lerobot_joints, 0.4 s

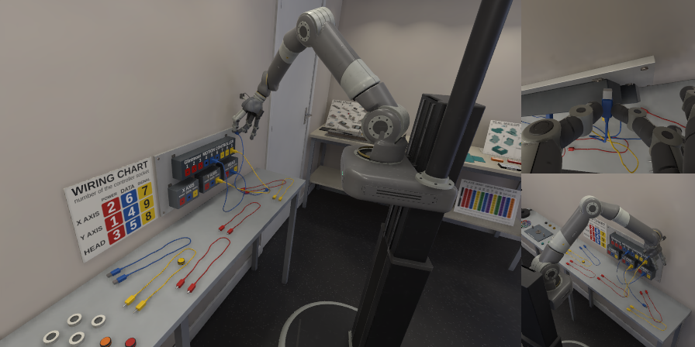R joints 22 42 -28 90 47 60 20, 649 -362 1158, 50 15 -85, -38 -85 -37, 10, tips 0 -19 176, 30 100 175, 0 14 178, -30 95 176. Torso joints 950. Base. Camera 250 907 1523, 19 -89 -41, -97 -23 6
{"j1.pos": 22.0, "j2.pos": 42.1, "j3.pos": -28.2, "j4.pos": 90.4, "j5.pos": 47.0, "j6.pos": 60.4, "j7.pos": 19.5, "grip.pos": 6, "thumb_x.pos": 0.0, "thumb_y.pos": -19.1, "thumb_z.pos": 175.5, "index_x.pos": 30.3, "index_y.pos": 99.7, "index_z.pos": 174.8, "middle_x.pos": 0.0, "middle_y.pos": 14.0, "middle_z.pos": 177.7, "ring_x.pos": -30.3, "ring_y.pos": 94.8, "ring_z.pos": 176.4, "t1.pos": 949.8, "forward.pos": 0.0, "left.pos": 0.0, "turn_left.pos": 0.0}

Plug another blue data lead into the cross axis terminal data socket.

{"j1.pos": 22.0, "j2.pos": 42.6, "j3.pos": -28.0, "j4.pos": 89.8, "j5.pos": 47.6, "j6.pos": 60.0, "j7.pos": 19.6, "grip.pos": 0, "thumb_x.pos": 0.0, "thumb_y.pos": -11.8, "thumb_z.pos": 173.4, "index_x.pos": 30.3, "index_y.pos": 99.5, "index_z.pos": 174.9, "middle_x.pos": 0.0, "middle_y.pos": 4.6, "middle_z.pos": 174.3, "ring_x.pos": -30.3, "ring_y.pos": 94.7, "ring_z.pos": 176.5, "t1.pos": 949.9, "forward.pos": 0.0, "left.pos": 0.0, "turn_left.pos": 0.0}
